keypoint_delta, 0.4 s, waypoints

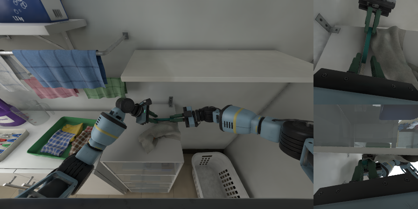R 91 488 399, -95 29 8, -1 24 -97, 13. L -9 485 396, 67 72 18, 0 24 -97, 29. Base. Head 0 43. Camera 1397, 0 68 73, 100 0 0

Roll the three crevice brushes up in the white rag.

R500500500500504488500498513 L506508501499501502499500502 B500500500 E499500
